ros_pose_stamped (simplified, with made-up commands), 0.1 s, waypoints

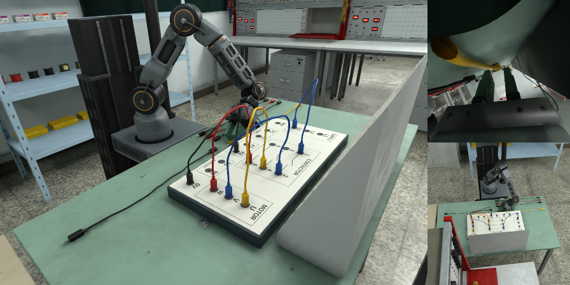R 411 68 30, 10 -83 -54, 97 -4 24, 22. Base. Camera 906 -589 431, -59 66 -46, 76 64 -5
pose: {position: {x: 0.4112, y: 0.0682, z: 0.0300}, orientation: {x: 0.671, y: 0.567, z: -0.261, w: 0.401}}
gripper: {position: 0.0220}
base: {forward: 0.0000, left: 0.0000, turn_left: 0.000}

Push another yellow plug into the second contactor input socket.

pose: {position: {x: 0.4120, y: 0.0687, z: 0.0266}, orientation: {x: 0.670, y: 0.568, z: -0.260, w: 0.402}}
